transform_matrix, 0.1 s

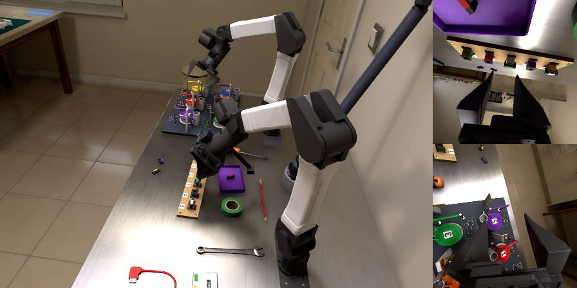R 370 -318 995, 55 46 -70, 82 -14 55, 75. L 305 48 882, 67 -9 -73, 13 99 -1, 44. Camera 261 778 1511, 1 -81 -58, -100 -5 6
right matrix: -0.156 0.822 0.548 0.370 0.876 -0.142 0.462 -0.318 0.457 0.552 -0.697 0.995; gripper: 0.075
left matrix: -0.726 0.131 0.675 0.305 0.092 0.991 -0.094 0.048 -0.681 -0.006 -0.732 0.882; gripper: 0.044

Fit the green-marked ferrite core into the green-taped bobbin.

left matrix: -0.733 0.095 0.674 0.311 0.070 0.995 -0.064 0.052 -0.677 0.000 -0.736 0.871
